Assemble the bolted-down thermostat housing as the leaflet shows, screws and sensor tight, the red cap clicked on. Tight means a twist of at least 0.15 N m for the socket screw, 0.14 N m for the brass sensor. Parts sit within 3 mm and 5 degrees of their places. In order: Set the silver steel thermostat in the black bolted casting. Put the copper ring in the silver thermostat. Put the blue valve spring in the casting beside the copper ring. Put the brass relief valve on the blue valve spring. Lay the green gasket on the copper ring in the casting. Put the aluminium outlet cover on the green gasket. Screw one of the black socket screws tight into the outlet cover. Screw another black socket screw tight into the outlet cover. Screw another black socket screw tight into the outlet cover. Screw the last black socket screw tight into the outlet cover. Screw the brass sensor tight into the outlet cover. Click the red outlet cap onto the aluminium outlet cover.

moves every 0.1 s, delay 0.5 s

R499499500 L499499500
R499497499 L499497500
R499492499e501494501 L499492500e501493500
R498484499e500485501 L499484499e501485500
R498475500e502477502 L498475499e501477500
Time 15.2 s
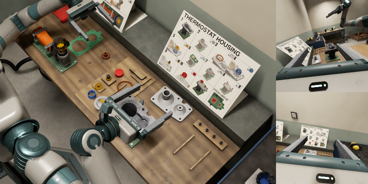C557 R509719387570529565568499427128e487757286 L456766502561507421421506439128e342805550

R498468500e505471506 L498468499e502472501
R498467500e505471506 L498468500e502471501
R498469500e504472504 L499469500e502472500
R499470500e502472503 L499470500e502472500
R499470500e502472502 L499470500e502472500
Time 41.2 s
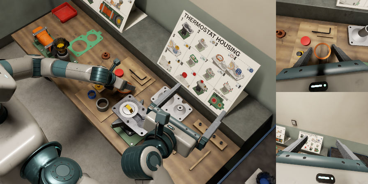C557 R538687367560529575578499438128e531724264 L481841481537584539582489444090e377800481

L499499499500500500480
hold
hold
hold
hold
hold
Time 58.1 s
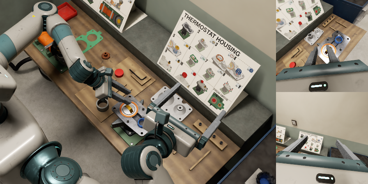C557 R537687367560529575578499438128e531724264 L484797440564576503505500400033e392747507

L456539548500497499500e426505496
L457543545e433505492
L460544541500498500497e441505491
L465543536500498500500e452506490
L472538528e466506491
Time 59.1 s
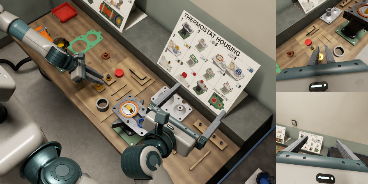C557 R537687367560529575578499438128e531724264 L453824476564576506511499401025e339750511

hold
hold
hold
hold
L500499499
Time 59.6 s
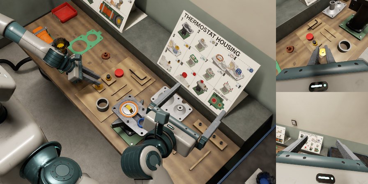C557 R537687367560529575578499438128e531724264 L449831481564576507511500401025e333752509

hold
L500499499
L500499499
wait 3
L500506500501499499500
L500513500
L500519500
L500520500
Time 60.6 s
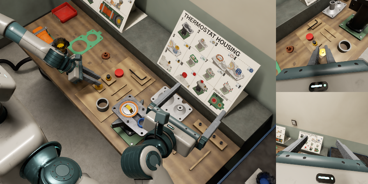C557 R537687367560529575578499438128e531724264 L450831480564576507511500401025e333752509

L500518500
L500514500
L499509499
L499504500
hold
hold
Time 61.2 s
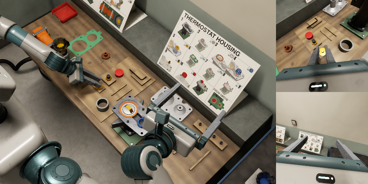C557 R537687367560529575578499438128e531724264 L450836481565576508512500401025e334755508

L499499500500500500481
hold
hold
hold
hold
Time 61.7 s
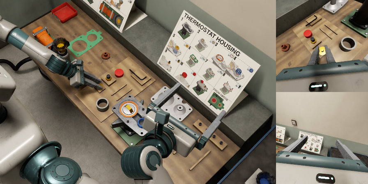C557 R537687367560529575578499438128e531724264 L450840481565576508512500401025e334758507

hold
L501487497e504492504
L504475494
L512460485
L520453476
L528449468500501500500e539490510
L532449463500502500500e548491510
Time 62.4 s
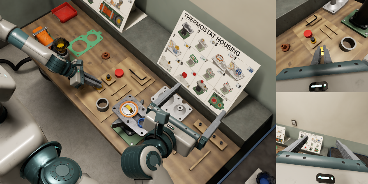C557 R537687367560529575578499438128e531724264 L450840481565576508512500401012e334758507

L534451460e555490510
L534453458500503500500e560491507
L535455457e566491504
L536458455500503500500e569491501
L537461453500503500500e573491497
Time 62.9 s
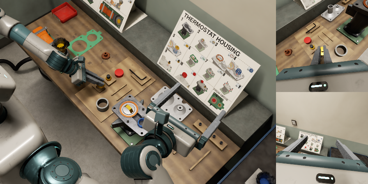C557 R537687367560529575578499438128e531724264 L455826475565576508512500401012e340754510

L538463452500503500500e576490492
L538466450500503499500e576489488
L539470449500503499500
L539475447500503499500
L540479446500503499500e575493472
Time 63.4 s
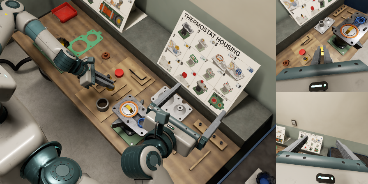C557 R538687367560529575578499438128e531724264 L471807456565576506509500400012e370750512

L540485445500503500500
L540490445
L536497449
L530503455
L521507466e535508472
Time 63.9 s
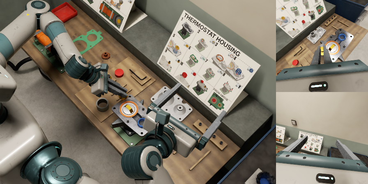C557 R538687367560529575578499438128e531724264 L485795438565576503505500400012e394747507

L514508476
L507506487
hold
hold
hold
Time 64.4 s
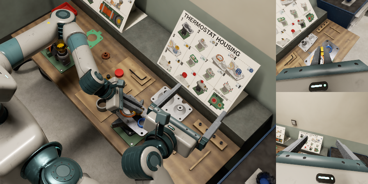C557 R538687366560529575578499438128e531724264 L500792417565576502503500400012e420747492

hold
hold
hold
hold
hold
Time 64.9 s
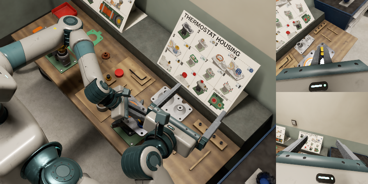C557 R538687367560529575578499438128e531724264 L504795411565576502502500400012e426749487

L497498500
hold
hold
L498499500
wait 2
L499506500
L500512500
L500516501
L499515501
L499513501
L498511500
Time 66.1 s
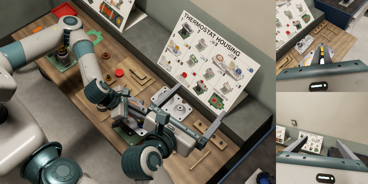C557 R538687367560529575578499438128e531724264 L504795411565576502502500400012e426749487

hold
hold
hold
L499500500
hold
